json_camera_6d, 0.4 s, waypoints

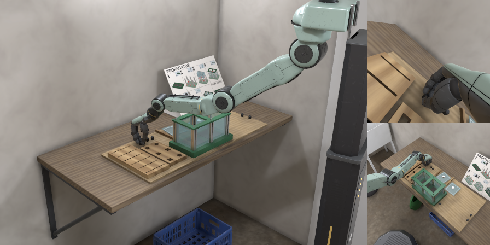R -212 90 2260, 0 91 41, -76 -27 59, 7, tips 20 42 149, 31 69 150, 9 68 150, -13 48 73. Base. Camera 1913, 0 -91 -41
{"arm": {"position": [-0.212, 0.090, 2.260], "rotation": [-0.645, 0.317, -0.695, -0.764, -0.266, 0.588], "gripper": 0.007, "thumb": [0.020, 0.042, 0.149], "index": [0.031, 0.069, 0.150], "middle": [0.009, 0.068, 0.150], "ring": [-0.013, 0.048, 0.073]}, "base": [0.000, 0.000, 0.000]}

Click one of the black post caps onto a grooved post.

{"arm": {"position": [-0.195, 0.047, 2.239], "rotation": [-0.657, 0.312, -0.686, -0.754, -0.273, 0.597], "gripper": 0.000, "thumb": [0.020, 0.052, 0.146], "index": [0.030, 0.067, 0.150], "middle": [0.008, 0.062, 0.148], "ring": [-0.013, 0.050, 0.068]}, "base": [0.000, 0.000, 0.000]}
